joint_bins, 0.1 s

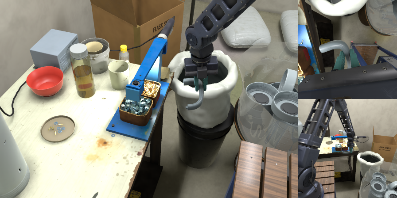R joints -59 38 -4 110 -3 38 41, 520 447 827, 0 -12 -99, 29 -95 12, 17. Camera -316 375 1572, 67 22 -70, 32 -95 1

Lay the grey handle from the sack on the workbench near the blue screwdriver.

123 124 129 135 130 124 134 0
